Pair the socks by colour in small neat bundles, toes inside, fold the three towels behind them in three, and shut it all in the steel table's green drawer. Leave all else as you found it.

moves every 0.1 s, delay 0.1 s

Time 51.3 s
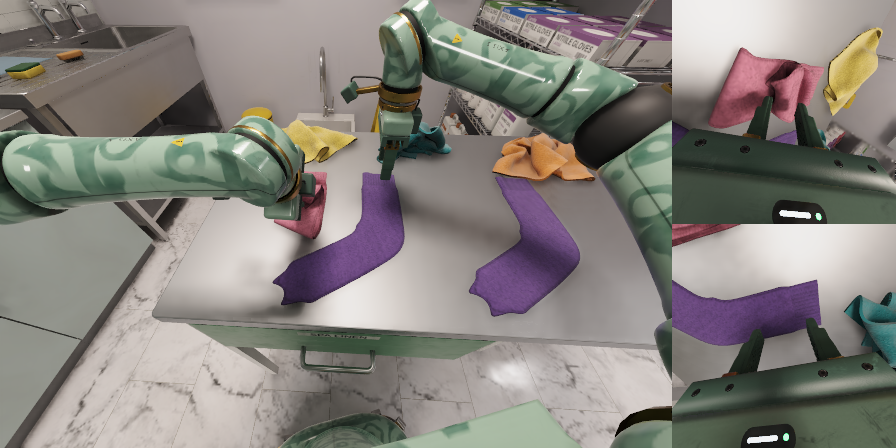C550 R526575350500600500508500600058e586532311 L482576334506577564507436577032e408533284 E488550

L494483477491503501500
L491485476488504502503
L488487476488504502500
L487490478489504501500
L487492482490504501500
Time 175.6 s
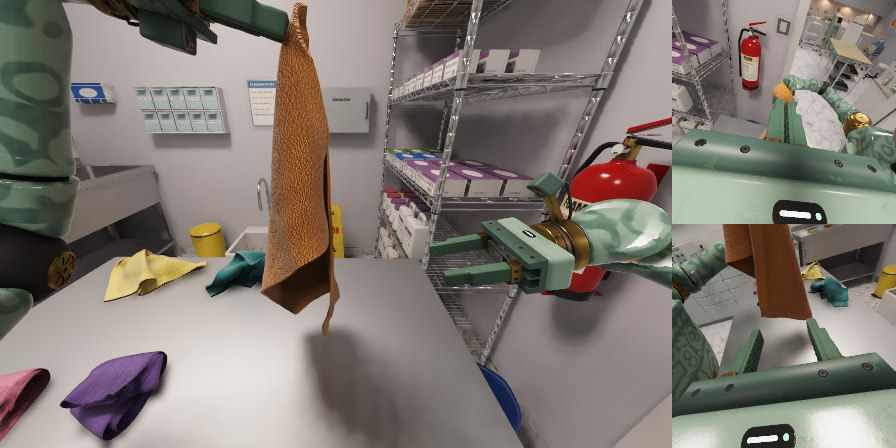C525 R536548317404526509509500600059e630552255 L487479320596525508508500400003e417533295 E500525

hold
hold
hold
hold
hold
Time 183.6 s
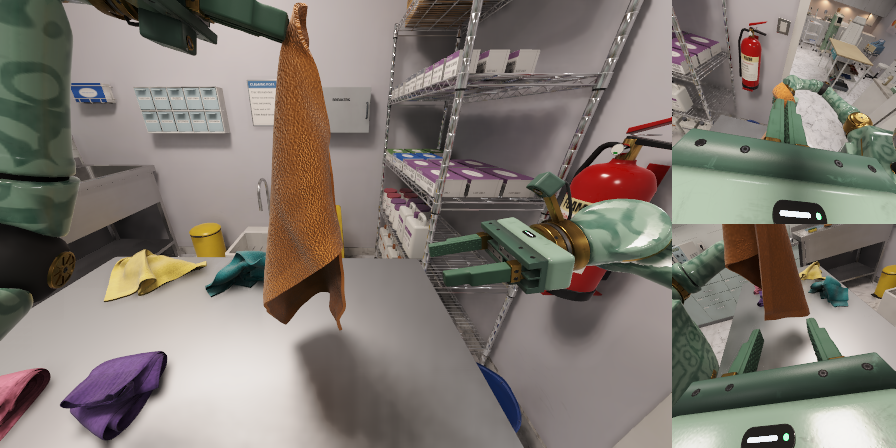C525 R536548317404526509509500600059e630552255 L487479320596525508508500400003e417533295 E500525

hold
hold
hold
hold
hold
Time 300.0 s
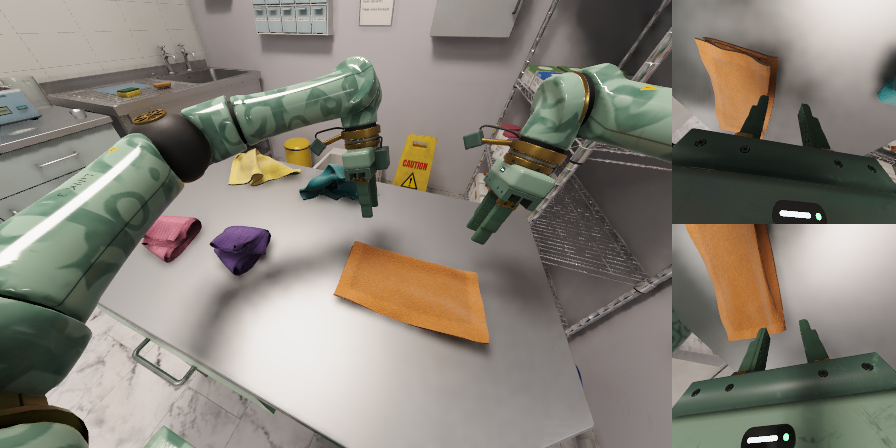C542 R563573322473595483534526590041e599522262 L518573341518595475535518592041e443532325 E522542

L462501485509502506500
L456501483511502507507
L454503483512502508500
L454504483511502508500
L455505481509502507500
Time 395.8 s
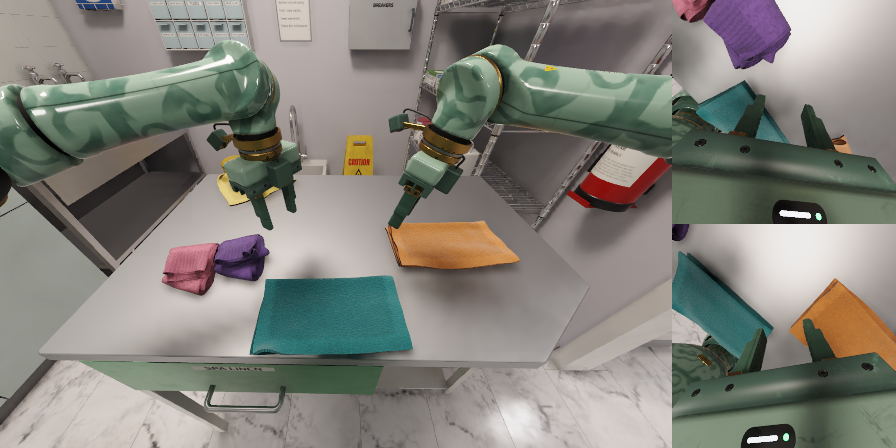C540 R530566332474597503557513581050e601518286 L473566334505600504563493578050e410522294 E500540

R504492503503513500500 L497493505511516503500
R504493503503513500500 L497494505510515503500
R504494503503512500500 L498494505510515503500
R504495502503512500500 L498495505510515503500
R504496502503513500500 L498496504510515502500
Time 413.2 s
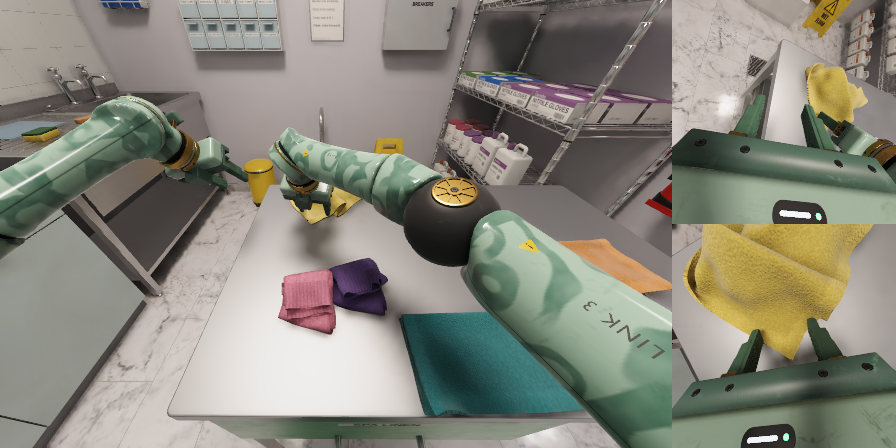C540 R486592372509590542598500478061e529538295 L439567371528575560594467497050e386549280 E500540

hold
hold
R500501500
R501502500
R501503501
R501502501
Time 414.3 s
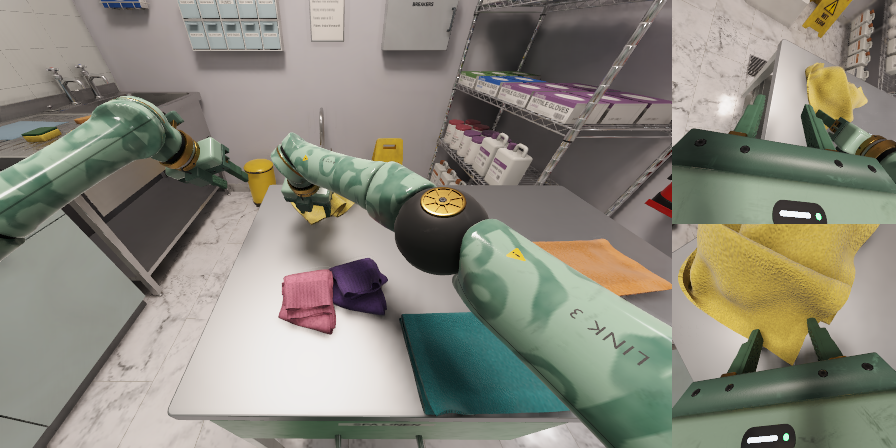C540 R486594373509590543598500478061e527540294 L439567371528575561594467497050e386549281 E500540

hold
hold
R501502500500500500494
hold
R500503500
hold
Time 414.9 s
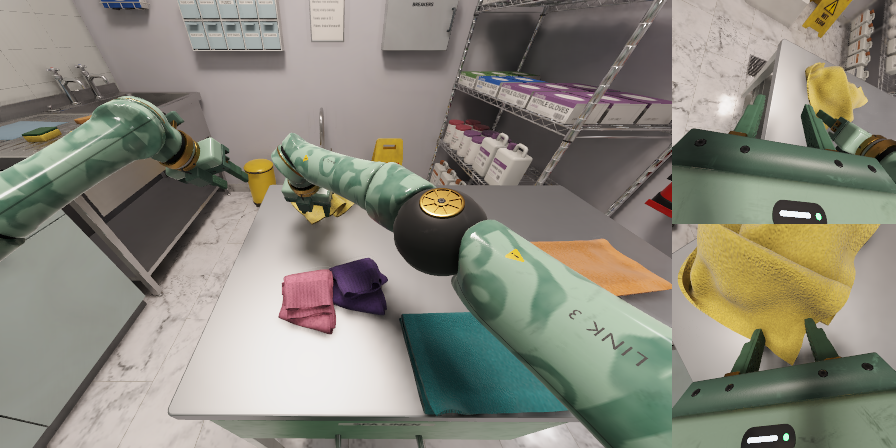C540 R486594373509590543598500478055e527540294 L439567371528575560594467497050e386549281 E500540

R500503500500500500496
hold
R500503499500500500497
hold
R500503500500500500497
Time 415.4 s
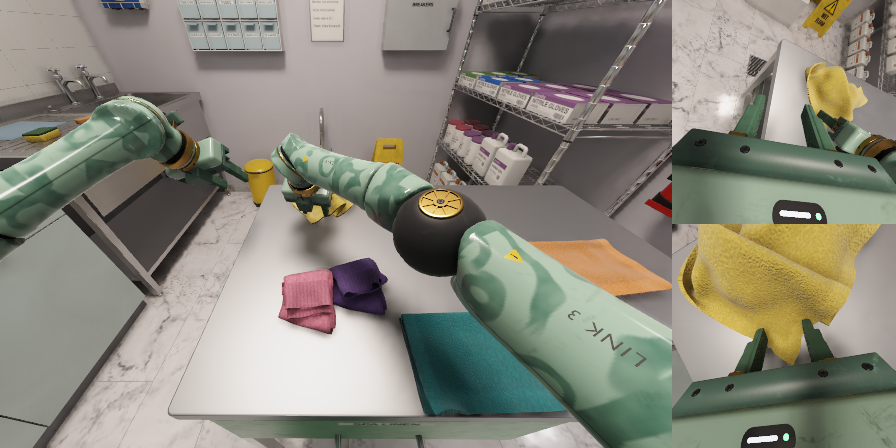C540 R486594374509590543598500478048e527540294 L439567371528575561594467497050e386549281 E500540

hold
R500503500499500500495
hold
R501504499500500500494
hold
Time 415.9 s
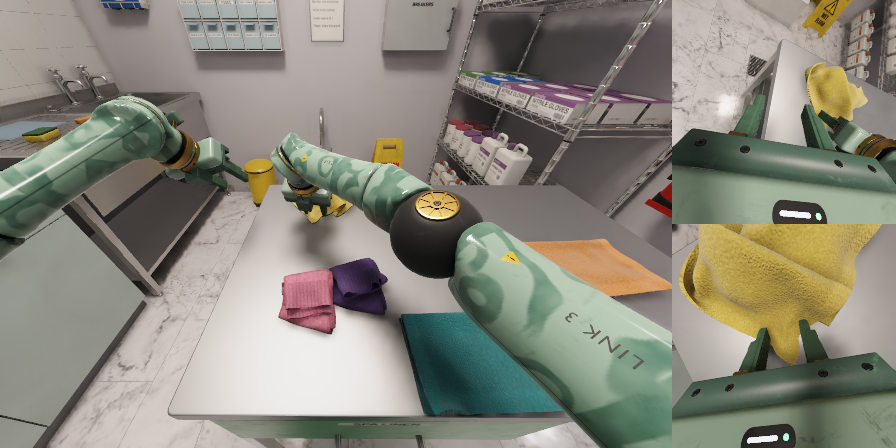C540 R486594374509590543598500478040e526540294 L439567371528575561594467497050e386549281 E500540

R501503499499500500496
R500504499499500500500
hold
hold
hold
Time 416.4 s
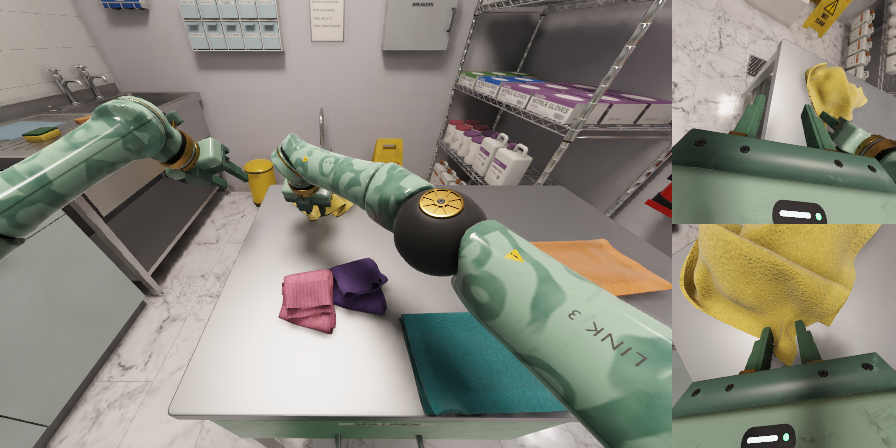C540 R486594374509590543598500478031e527540294 L439567371528575561594467497050e386549281 E500540

hold
hold
R500503499
hold
R500504499
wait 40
R500504499499500500494
hold
hold
hold
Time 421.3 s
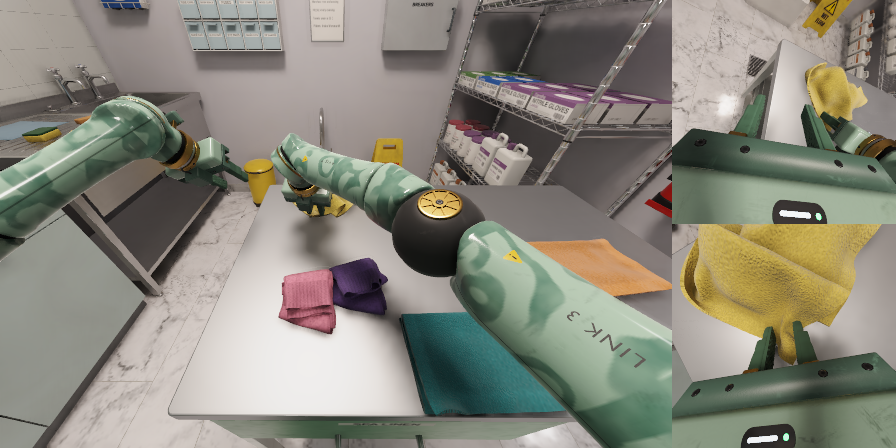C540 R486594374509590543598500478025e527540294 L439567371528575561594467497050e386549281 E500540

R500503499500500500495
R500504499
R500504499499500500495
hold
R500504499499500500492
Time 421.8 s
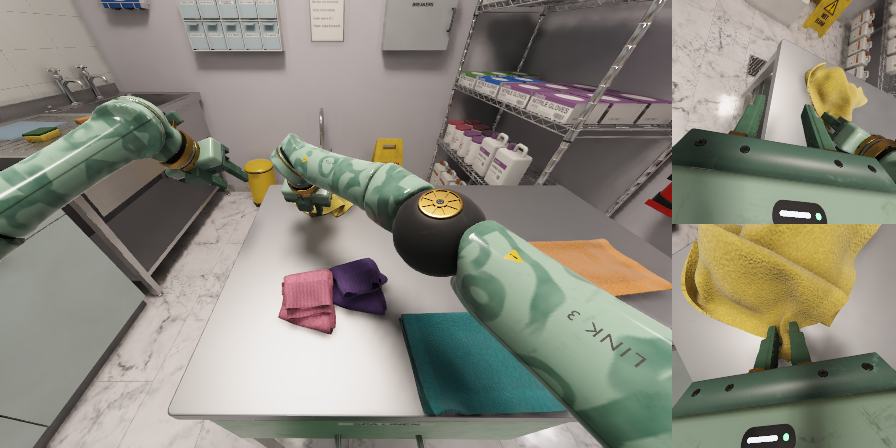C540 R486594374510590543598500478016e527540294 L439567371528575561594467497050e386549281 E500540

R501504499500500500492
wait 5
R500503499
hold
R500504499
hold
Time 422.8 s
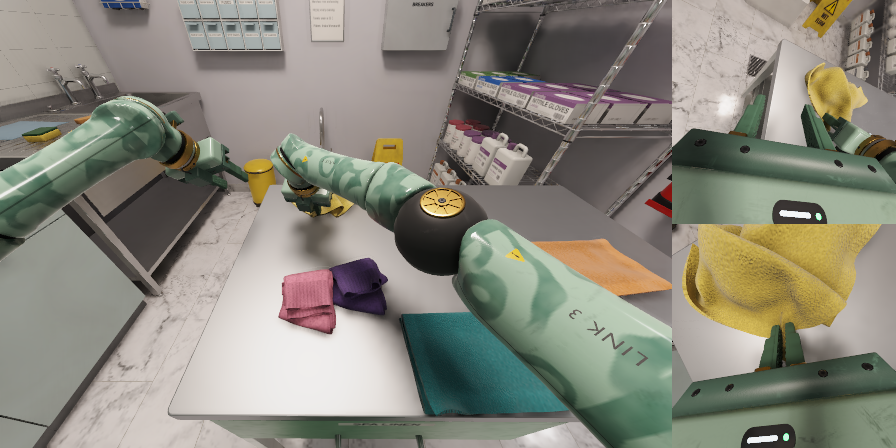C540 R486594374510589544598500478007e527540294 L439567371528575561594467497050e386549281 E500540

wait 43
R502500496498500501497 L501500501500500499500
R505496493498499501500 L503500501
R510492490499496503500 L507501499
R513489487500492504500 L510501497499500501500
R516488486500490505500 L512502496498500501500
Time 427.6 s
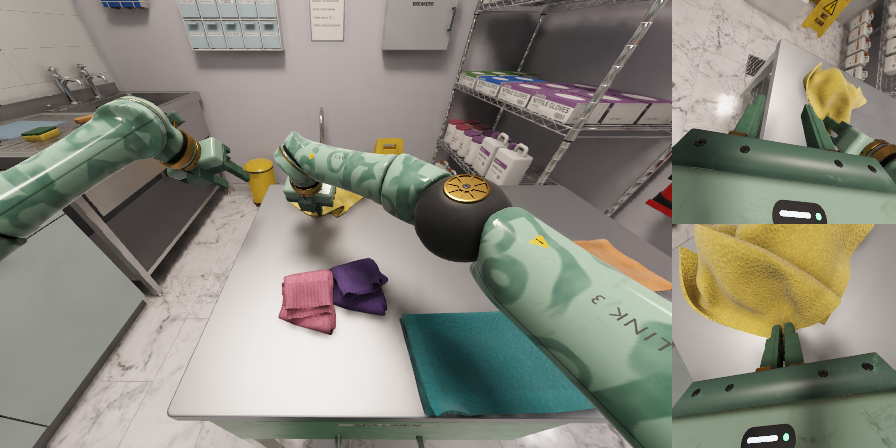C540 R488593371507590543598501481005e536536297 L441567371528574560594466497050e387549281 E500540

R517491486500490505500 L513502496498500501500
R517493486499491505500 L512503497498501501500
R518495486499492503500 L512502497
R518495487499492502500 L511502497499502501500
R518496488499492502500 L511501497499502501500
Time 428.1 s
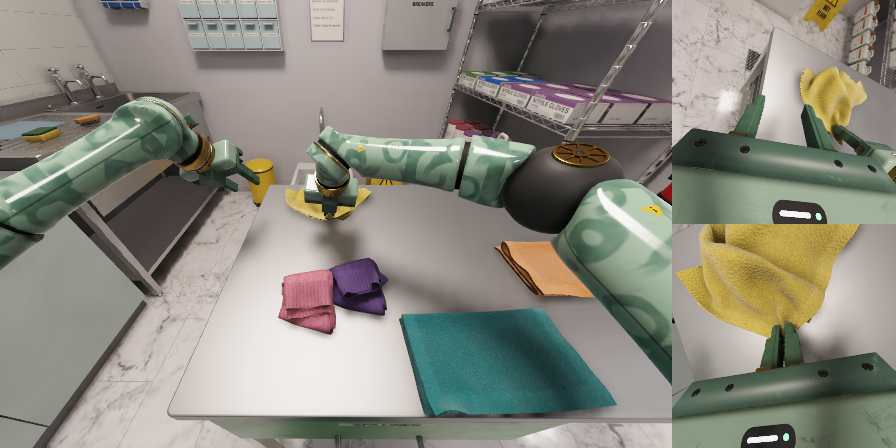C540 R497589364493590543600509497005e560531300 L447568369528577558595468498050e389549283 E500540

R518496488499493502500 L510501498498502500500
R519497487499493502500 L511501498
R519497487499493502500 L510502497499501501500
R519497488498493502500 L510501497499502501500
R520497489498493502500 L510501498499502501500
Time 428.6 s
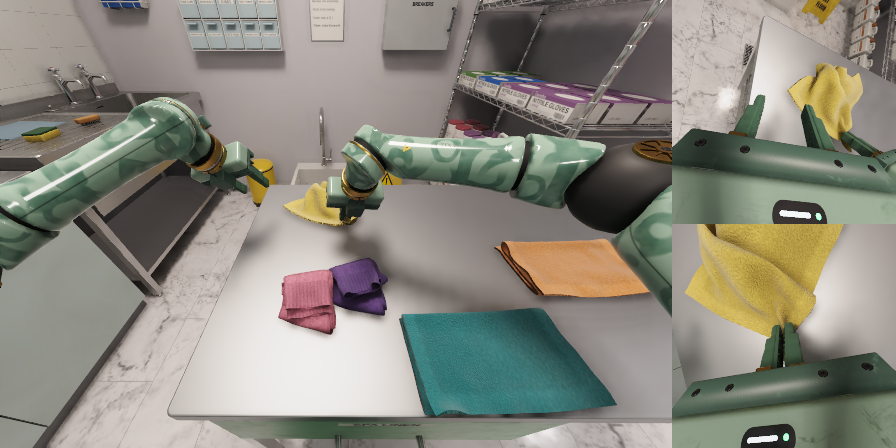C540 R506587358485590540599513510005e577530298 L452569368528578555595469496050e392549285 E500540

R520498489499493502500 L510501498499502500500
R521499488499493502500 L510501498499502500500
R520499488499493502500 L509500498499502501500
R519499490499493502500 L508500498499501501500
R518499491499494502500 L507500498499501501500
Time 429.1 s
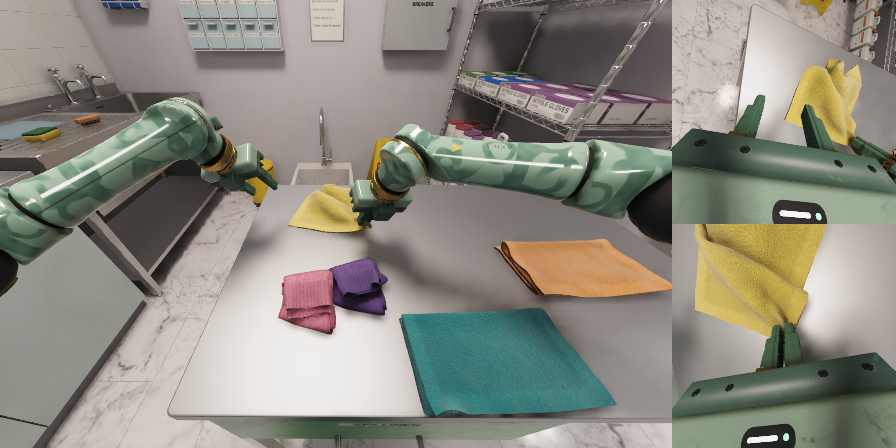C540 R517586352477590536596516521005e591531294 L457570368530580553595470493050e395548288 E500540

R515499493499495502500 L505500499
R511499495500496501500 L504500499
R506499497
R502499498500499500500
hold
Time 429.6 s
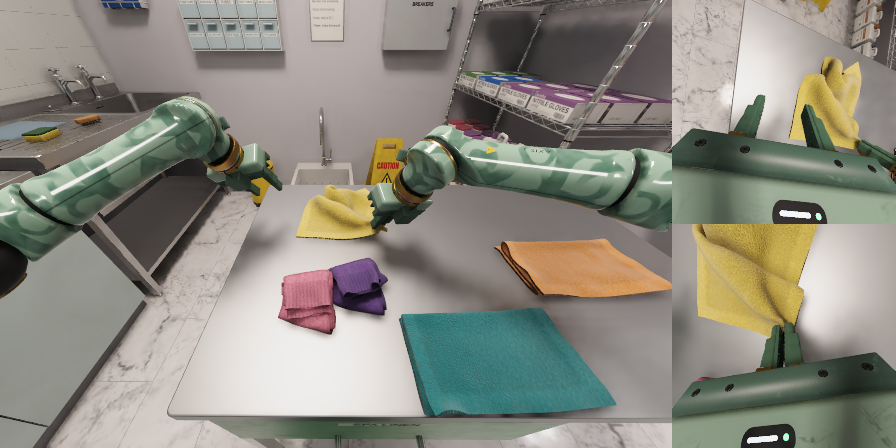C540 R523586349472590533594519529005e599532290 L460570367529581552595470492050e396548289 E500540

hold
L505500494500505501500
L510500489500510503503
L515501485500514506500
L517502483500516507500
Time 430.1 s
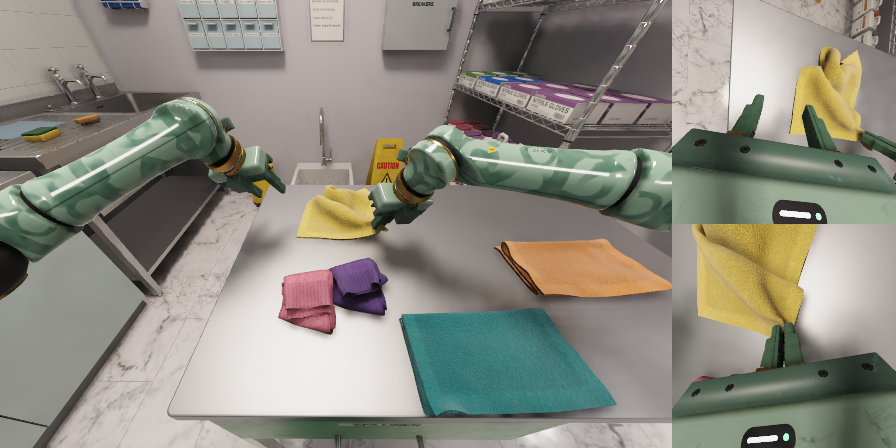C540 R524586349472590533594519529005e599532290 L462571365531581549595473484053e397548289 E500540

L518505484500517507500
L517506486500518507500
L517507488500518507500
L516508490500518507503
L515510492500518507500
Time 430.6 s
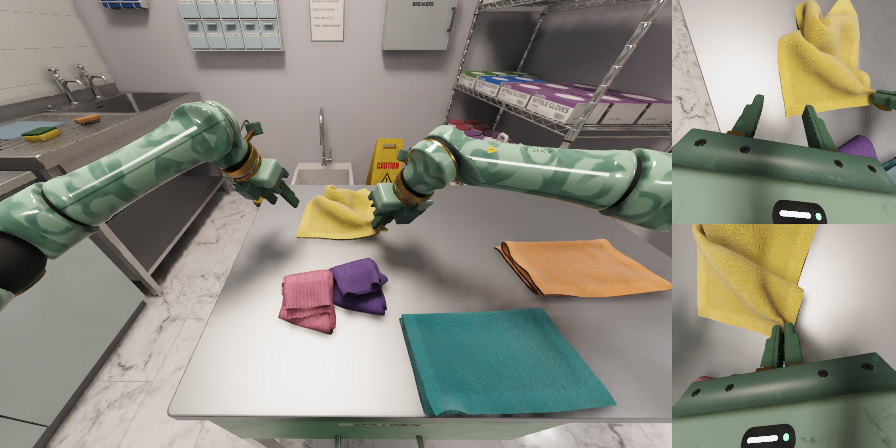C540 R523586349472590533594519529005e599532290 L471574357534586539588486455053e400549291 E500540

L516511493500518507500
L514512495501518507500
L514512496501517507500
L513513497500516507500
L513515498500514506503
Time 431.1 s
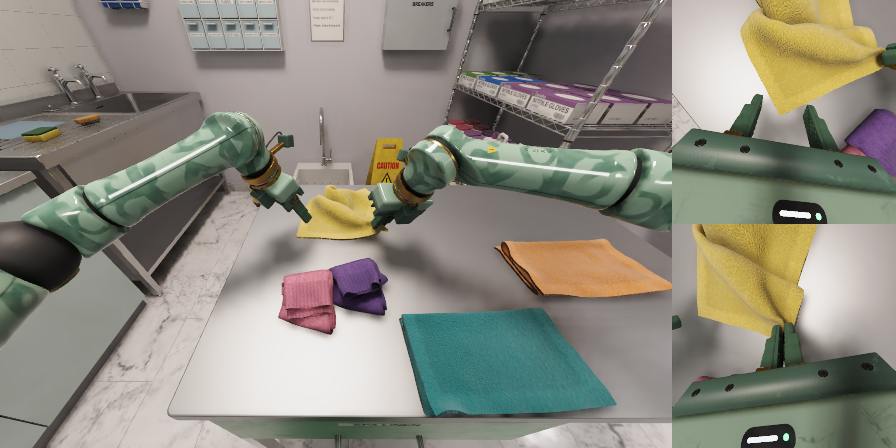C540 R523586349472590533594519529005e599532290 L479580355533590528570497429056e407551294 E500540

L512518501500509503500
L510521504
L507519506
L506515505
L503508503
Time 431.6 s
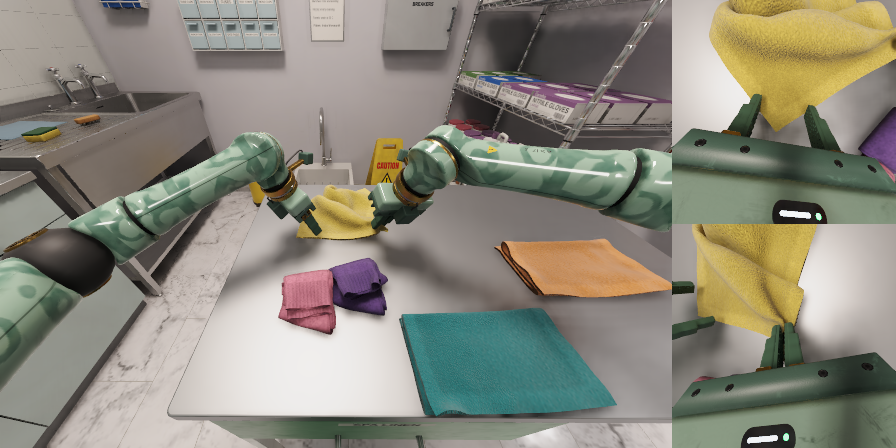C540 R523586349472590533594519529005e599532290 L484590357532591524562499422059e413555296 E500540

L501503500
hold
L500499499500500500497
L500499499500500500496
L500500500
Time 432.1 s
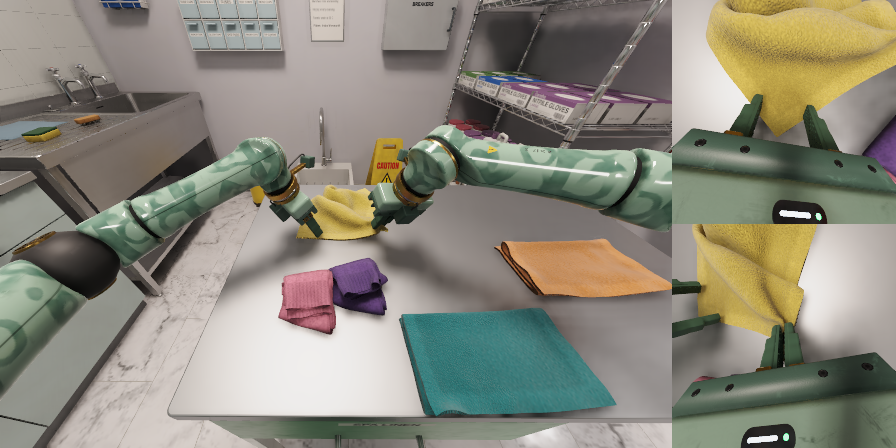C540 R523586349472590533594519529005e599532290 L485592357532591525562499422055e414557296 E500540

L501501500500500500503
L501502500
L501502500
L500502500
L501502500
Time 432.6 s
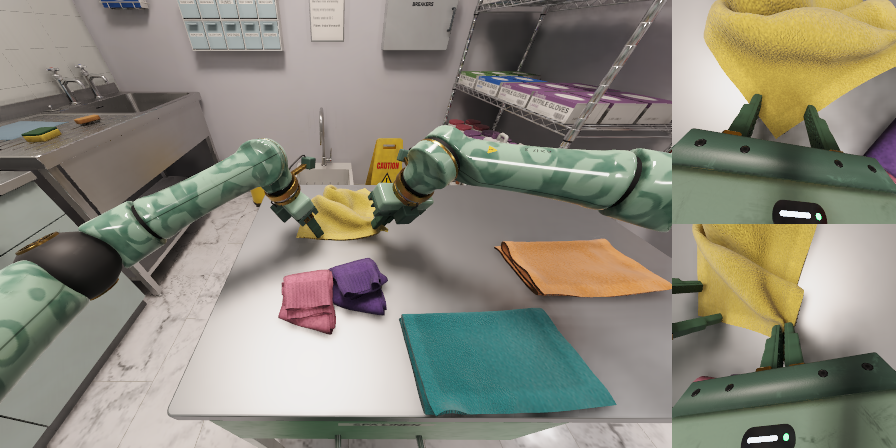C540 R523586349472590533594519529005e599532290 L485592358532591525562499422058e415557296 E500540

hold
hold
L500502500
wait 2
L500502499500500500494
L501503499
L502503498500500500495
L502502497
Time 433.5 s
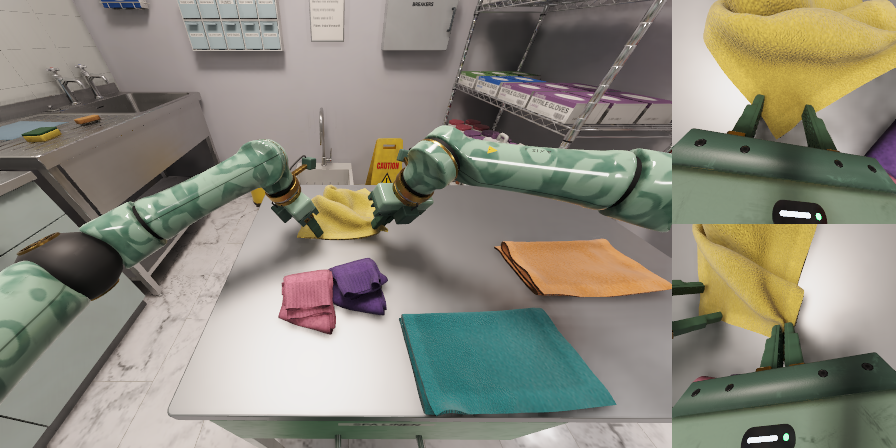C540 R523586349472590533594519529005e599532290 L485593358532591525562500422052e415557296 E500540

L502503497500500500495
L502503497
L502502497499500500494
L502503497
L502503497499500500495
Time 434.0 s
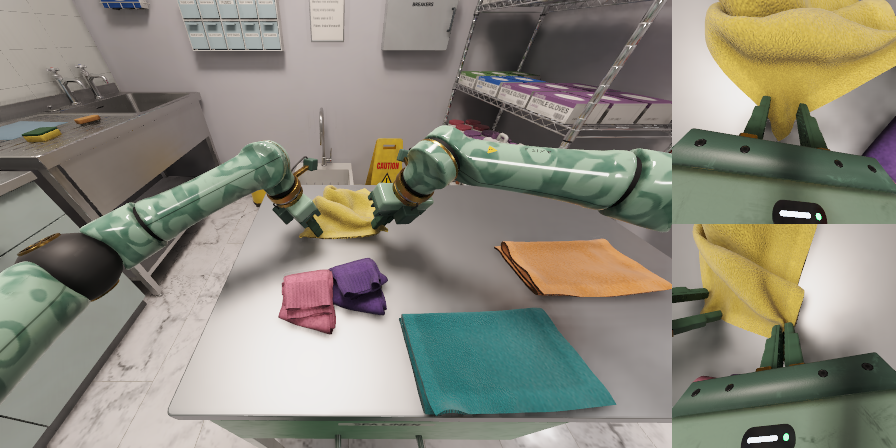C540 R523586349472590533594519529005e599532290 L486593357532591525562500422036e415557296 E500540

hold
L501503497500500500494
L502503497
L502503497500500501495
L502503497
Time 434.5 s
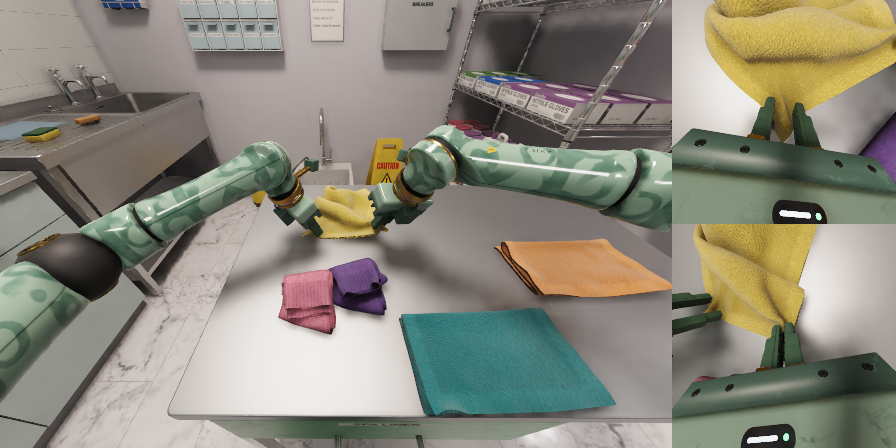C540 R523586349472590533594519529005e599532290 L487593356533591526562500422025e415558296 E500540

R500500500 L502503497499500500494
L502503497
L501503498499500500494
hold
L500503499500500500497
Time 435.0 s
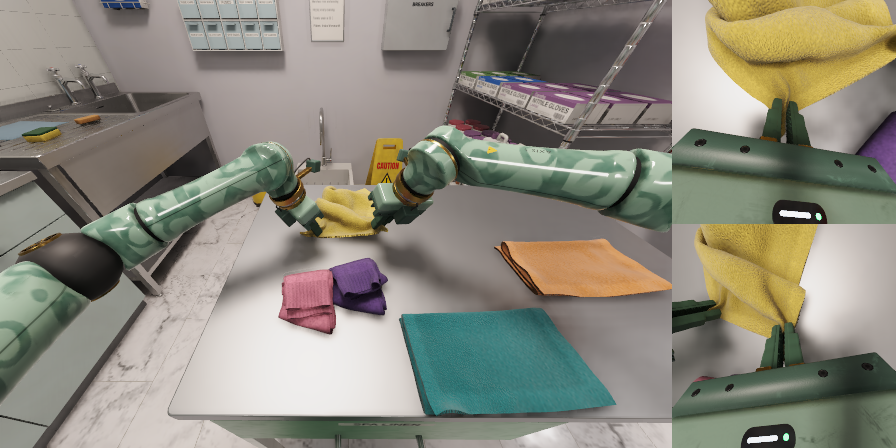C540 R523586349472590533594519529005e599532290 L488593355532591525562500422008e415558296 E500540

hold
hold
hold
L500503499499500501497
hold
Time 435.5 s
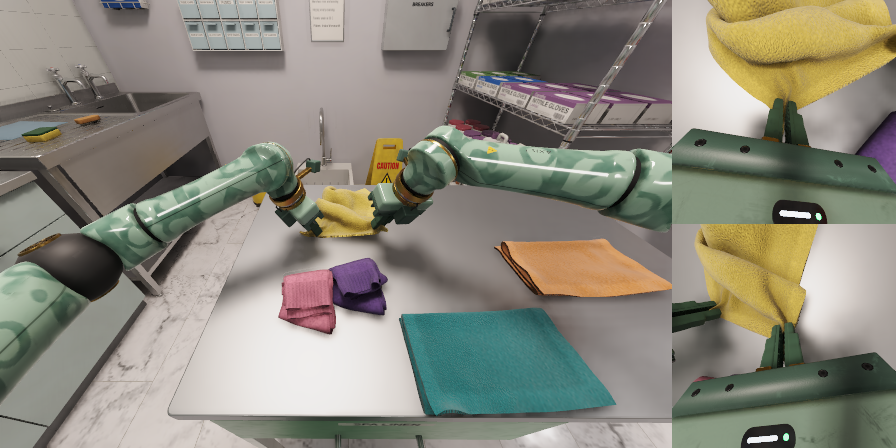C540 R523586349472590533594519529005e599532290 L488593354533591525562500422005e415558296 E500540

hold
L500503500500500500500
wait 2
R498493502500499500500 L497492500499498499500
R497485504501498501500 L495480500499495497500
R495476506503497502500 L494466501500493495500
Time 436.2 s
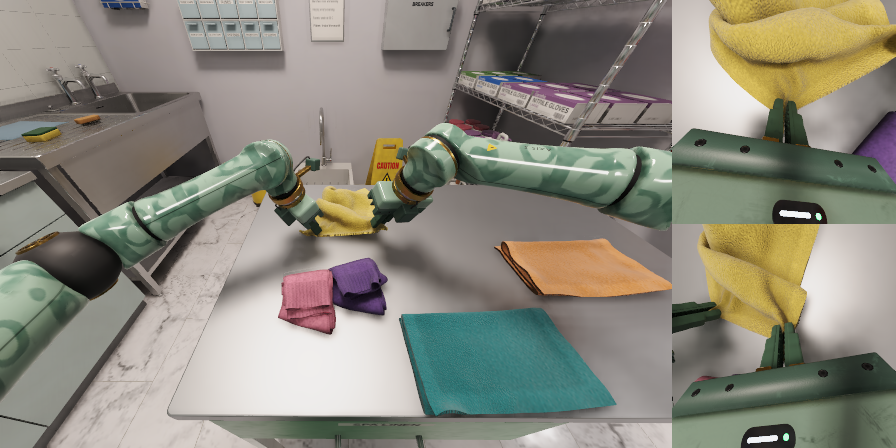C540 R523584350471590533594519530005e599532290 L488590354533591525564498423005e415557296 E500540

R494470506503497502500 L494458501500491494500
R494466506503497503500 L494455502500491493500
R495463506504497504500 L494455502500492493500
R496460506504497505500 L495455502501492493500
R496457505504498505500 L496454503501492492500
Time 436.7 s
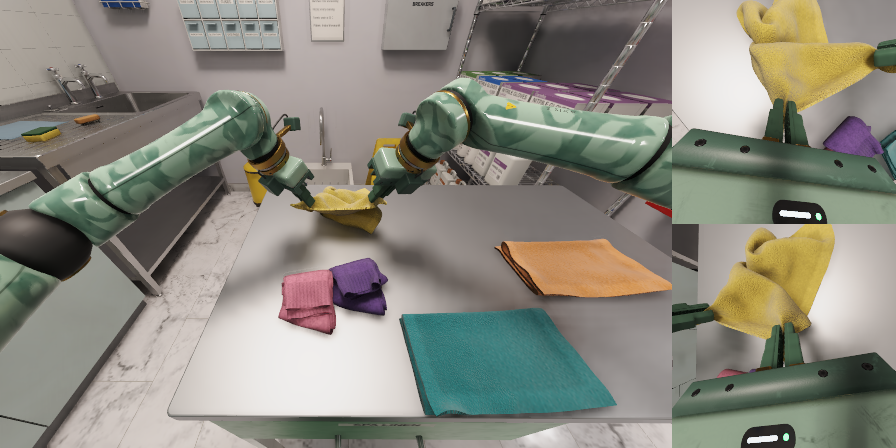C540 R520568353465586537591522535005e598527290 L485569355539587531574490433005e411548296 E500540

R496457505503498505500 L496455503501493492500
R496456505503498505500 L496455503501493492500
R497455504504498505500 L497455503501492493500
R498455504504498505500 L498454503501492493500
R499455504504499505500 L499454503501493493500
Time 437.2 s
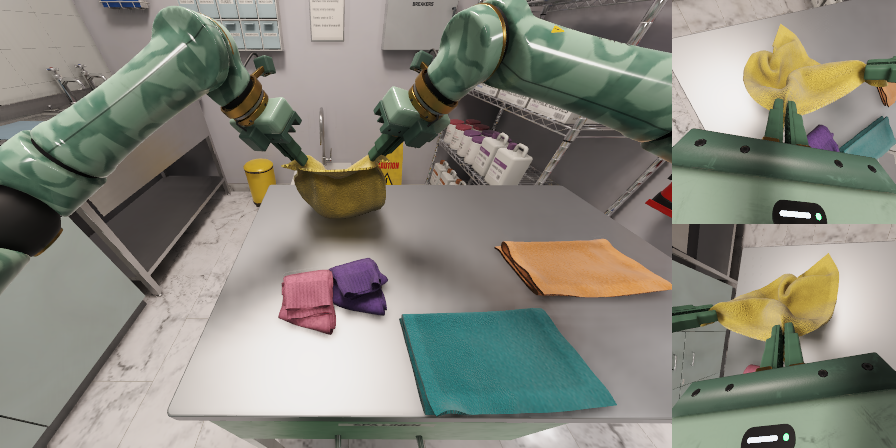C540 R519545356456580541587527540005e596520289 L483545357546580538580481443005e409538295 E500540

R499456504504499506500 L499455503502494492500
R498455503505500506500 L499455503502495492500
R499454503505500505500 L499454502502496493500
R499454503505500505500 L499454502502496493500
R499455503505500505500 L499455502503495493500e504477496
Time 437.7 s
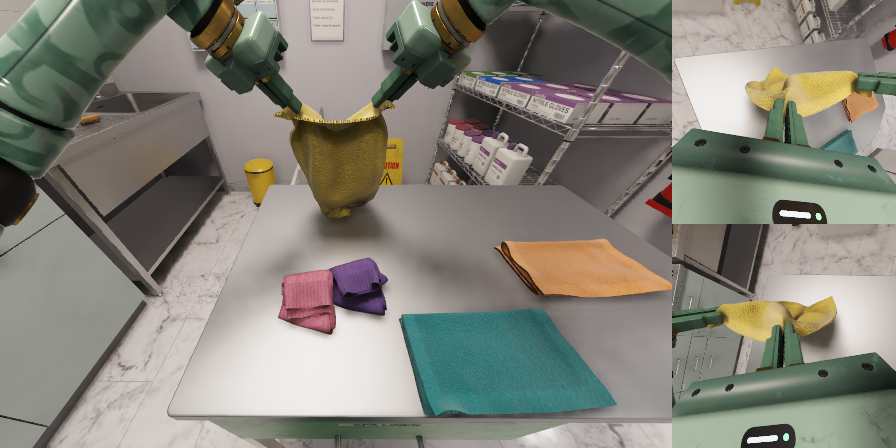C540 R518521358449573546584532543005e594512287 L482522359552573544582472450005e411527295 E500540

R499458502504500505500 L500458502502495493500
R499461501504500505500 L500462502502496494500
R499468501504500504500 L500470502502497495500
R500477501503500503500 L500477501502497496500
R500487500 L500487500
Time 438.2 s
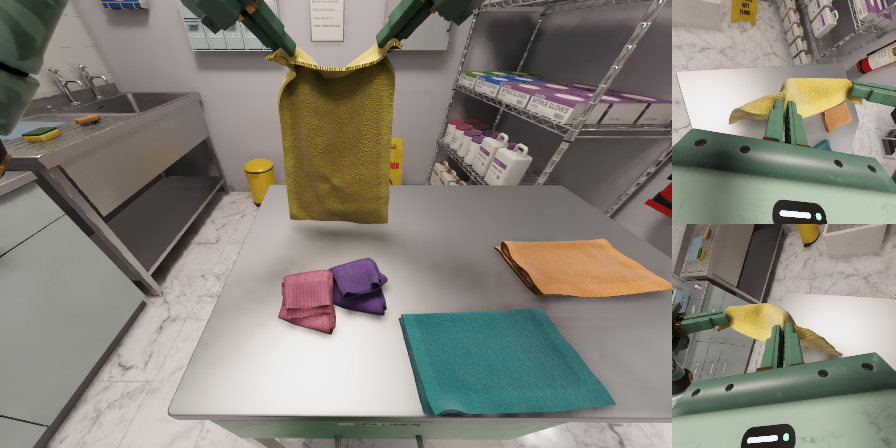C540 R518502360444565551582535545005e589505286 L482503360556565550582465454005e414517294 E500540

hold
L500499500
hold
hold
hold
